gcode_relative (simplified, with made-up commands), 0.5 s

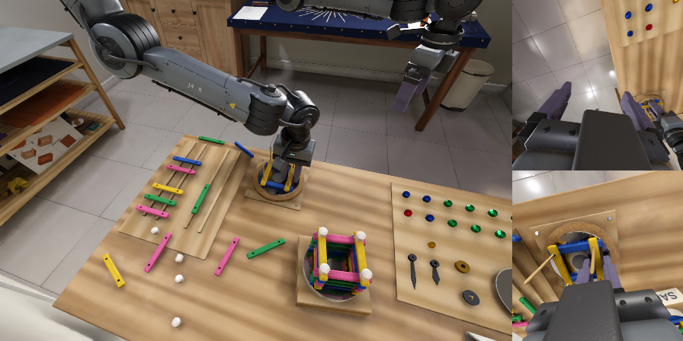R 464 -4 47, 0 0 -100, 89 46 0, 23. L 594 269 220, 0 0 -100, 0 -100 0, 94. Base. Camera 705 -351 556, -48 44 -76, 70 71 -3

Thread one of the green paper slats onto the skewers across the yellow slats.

T1 G91 G1 X1.9 Y-3.3 Z67.0 A0.1 B-0.1 C-1.0 S23.2
